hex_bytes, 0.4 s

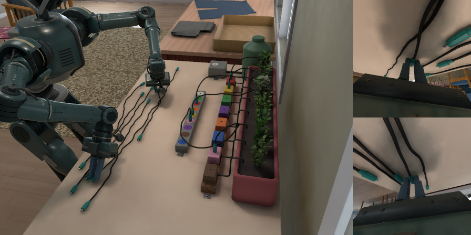R -298 756 821, -22 84 -50, 91 -1 -42, 13. L -113 757 1427, -5 84 54, -100 0 -9, 13. Base. Camera 780, -2 54 84, 100 3 0

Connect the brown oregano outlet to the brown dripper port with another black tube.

79391B5647B19809ABFFD8567B750D8309C3746FF8800800800
